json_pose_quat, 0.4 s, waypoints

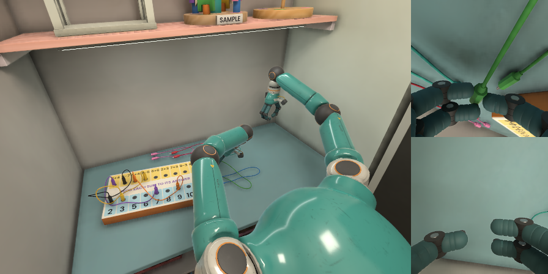R 601 -454 173, 0 1 -100, -3 100 1, 22, tips 0 -20 129, 12 19 131, -12 19 131. L 621 -110 42, 51 31 -80, -62 78 -10, 4, tips 0 12 129, 12 -13 130, -12 -6 129. Base. Camera -77 373 716, 72 -44 -54, -55 -84 -4
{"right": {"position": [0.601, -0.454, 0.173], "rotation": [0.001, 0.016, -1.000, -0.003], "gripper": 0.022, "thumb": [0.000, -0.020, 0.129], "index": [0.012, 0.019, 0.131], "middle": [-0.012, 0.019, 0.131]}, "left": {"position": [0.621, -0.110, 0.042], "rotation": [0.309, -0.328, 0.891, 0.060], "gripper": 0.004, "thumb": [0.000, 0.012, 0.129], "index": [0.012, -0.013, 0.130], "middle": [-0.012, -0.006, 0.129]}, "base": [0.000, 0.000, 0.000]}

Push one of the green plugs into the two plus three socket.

{"left": {"position": [0.596, -0.118, 0.085], "rotation": [0.334, -0.311, 0.890, 0.019], "gripper": 0.001, "thumb": [0.000, 0.010, 0.128], "index": [0.012, -0.010, 0.129], "middle": [-0.012, -0.007, 0.129]}}
